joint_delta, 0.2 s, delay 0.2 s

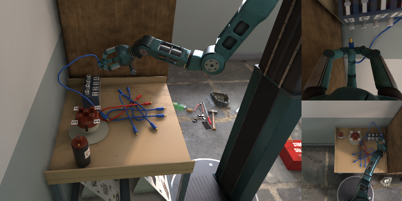R joints 35 15 84 -25 -52 -46, 572 -335 164, 89 -27 -36, 43 74 52, 8, tips 0 -12 152, 11 6 150, 11 -6 130. Torso joints 814. Base. Camera 659 632 705, -26 -74 -62, -96 29 5

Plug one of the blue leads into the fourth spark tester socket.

R487511487478482532505t500526483i473484478m501500500 B500500500
